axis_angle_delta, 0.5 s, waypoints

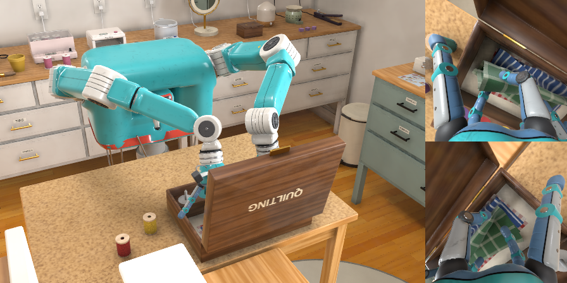R 626 1 85, 45 -7 -89, -89 0 -46, 28, tips 0 -21 123, 94 0 111, 0 21 123, -96 0 108. L 609 181 79, 21 15 -97, 96 -22 18, 20, tips 0 16 123, 93 0 112, 0 -17 123, -95 0 110. Base. Camera 1426 -343 794, -80 33 -50, 38 92 0

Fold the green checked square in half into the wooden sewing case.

right position: -4.8 -3.0 6.3; rotation: 0.56 0.80 -0.21 8.5; gripper: 2.8; thumb: 0.0 0.0 0.0; index: 0.3 0.0 -0.3; middle: 0.0 0.1 0.0; ring: 0.0 0.0 0.0
left position: -0.1 -0.1 0.4; rotation: -0.14 0.99 -0.08 0.6; gripper: 0.2; thumb: 0.0 -0.9 0.0; index: 0.3 0.0 -0.3; middle: 0.0 1.0 0.0; ring: -0.2 0.0 -0.1
base: 0.0 0.0 0.0
